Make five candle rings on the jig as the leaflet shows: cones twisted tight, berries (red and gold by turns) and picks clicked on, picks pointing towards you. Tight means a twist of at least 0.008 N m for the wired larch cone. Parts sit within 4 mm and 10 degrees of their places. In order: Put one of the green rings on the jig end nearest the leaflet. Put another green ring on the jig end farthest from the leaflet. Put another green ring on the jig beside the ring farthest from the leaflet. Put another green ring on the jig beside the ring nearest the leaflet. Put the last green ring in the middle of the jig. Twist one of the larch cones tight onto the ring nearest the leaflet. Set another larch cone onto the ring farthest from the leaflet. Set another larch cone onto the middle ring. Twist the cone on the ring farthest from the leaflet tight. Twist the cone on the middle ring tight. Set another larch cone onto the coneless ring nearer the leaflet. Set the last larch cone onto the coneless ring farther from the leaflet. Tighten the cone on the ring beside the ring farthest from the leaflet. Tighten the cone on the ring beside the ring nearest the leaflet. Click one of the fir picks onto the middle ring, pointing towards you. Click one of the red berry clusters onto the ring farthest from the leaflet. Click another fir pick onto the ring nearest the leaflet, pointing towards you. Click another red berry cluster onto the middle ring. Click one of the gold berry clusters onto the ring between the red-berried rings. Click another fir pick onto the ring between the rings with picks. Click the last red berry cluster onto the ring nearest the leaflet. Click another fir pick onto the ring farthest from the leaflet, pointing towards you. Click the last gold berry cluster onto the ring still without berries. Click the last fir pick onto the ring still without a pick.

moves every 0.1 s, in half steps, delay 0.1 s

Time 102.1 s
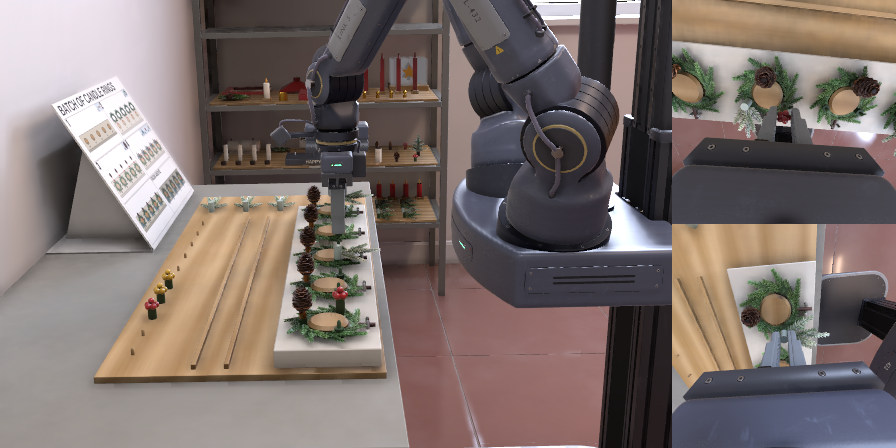C516 R500588612499600500600501499011e543466629 L499590561500600499502501600020e529473518

R504512498502504499500 L500514500
R502514499 L500514500
R503518501 L502518499
R502518499 L502522499
R502514499 L502522499
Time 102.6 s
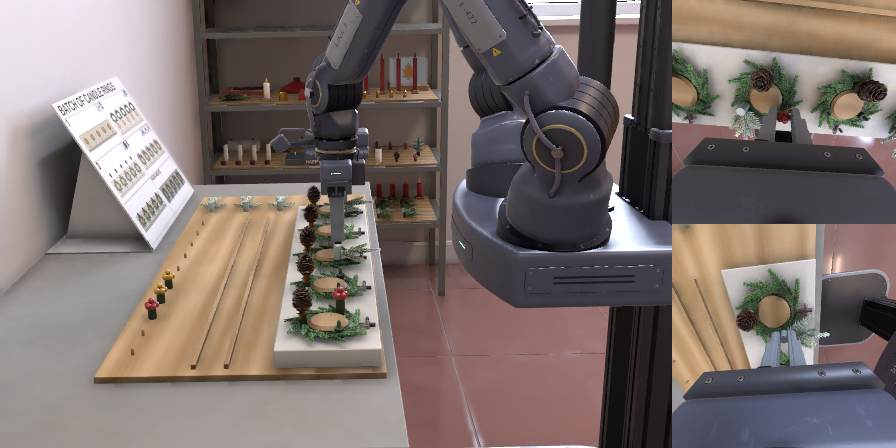C516 R500592612500600500600500497011e540468627 L499594562500600499502501600020e526475520

R502512499 L502526499e482516508
R500512500 L502526499
L501522497
R500504500 L501508497
R500498500 L501496497
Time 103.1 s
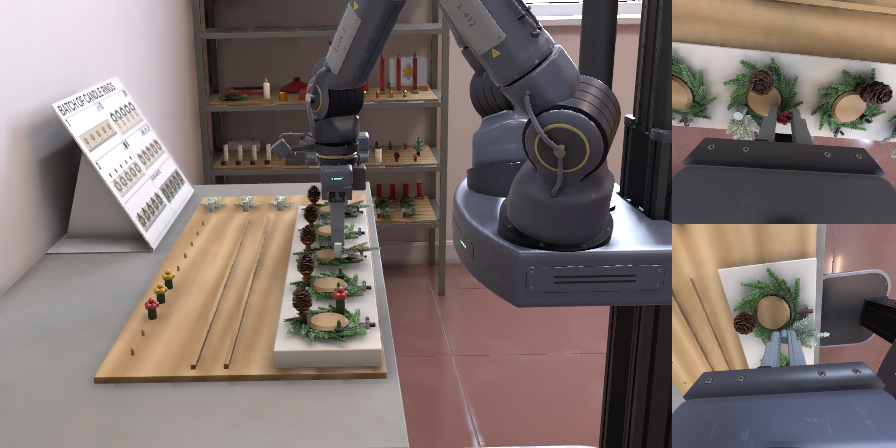C516 R500593611500600500600500497011e538468627 L499595562500600499502501600020e525476520

R500492500 L503490497
R503490501 L504486498
R504490500500500500497
R502494499500500500497
R500498500500500500497
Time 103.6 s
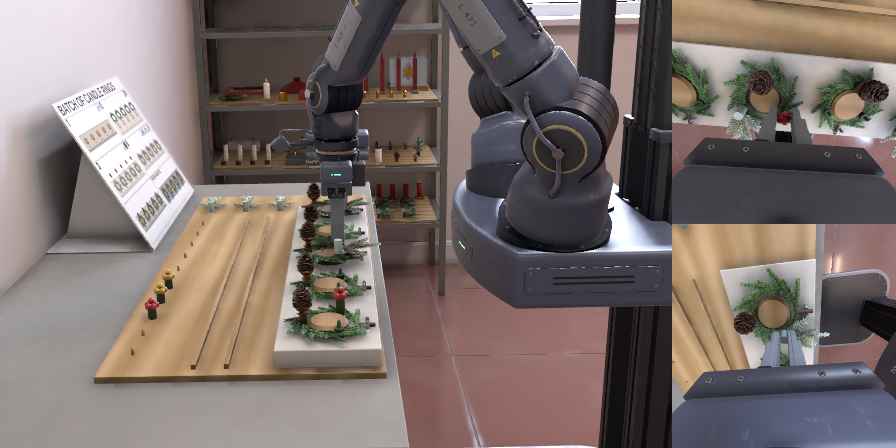C516 R500592612500600500600500497011e540468627 L499593562500600499502501600020e526475519

R502500499
hold
hold
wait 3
R502504499 L500504500
R502508499500500500510 L500508500500500500515
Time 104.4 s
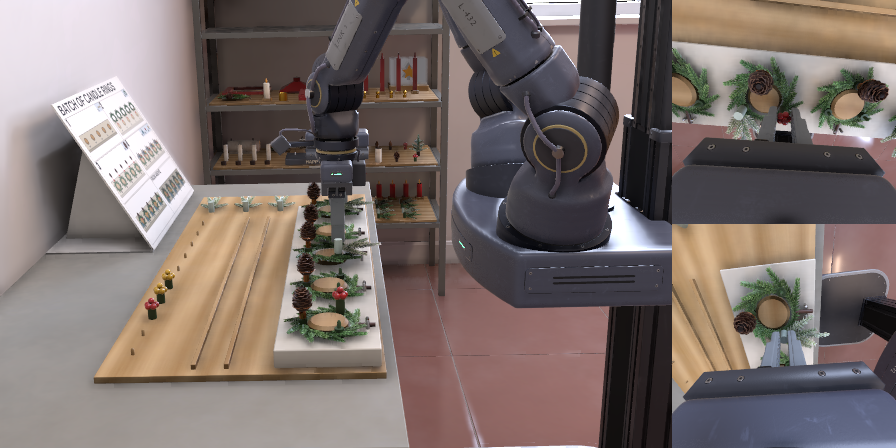C516 R500592612500600500600500497011e540468627 L499593562500600499502501600020e526475519

R500506500500500500508
R500502500 L502502499
hold
hold
L502500499
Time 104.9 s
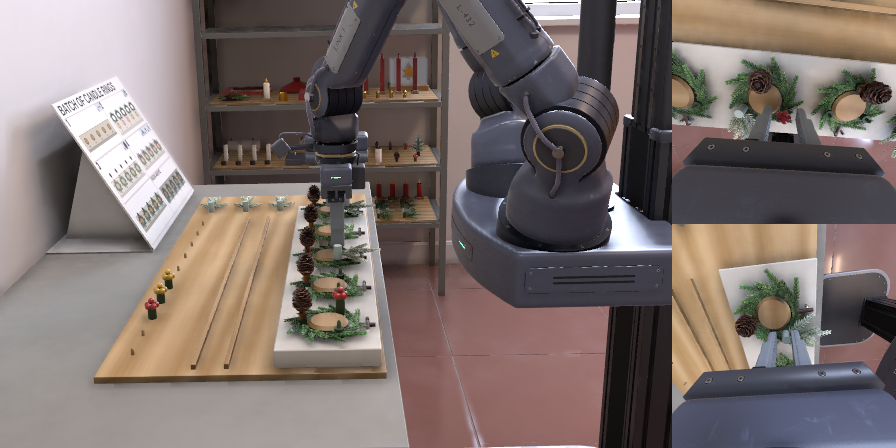C516 R500593612500600500600500497019e539468627 L499595562500600499502501600035e526475520

hold
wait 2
R502486499 L502482499
R503468501500500500511 L502460499500500500503
R501450502500498500500 L499440498
R498446505500494500500 L493436494
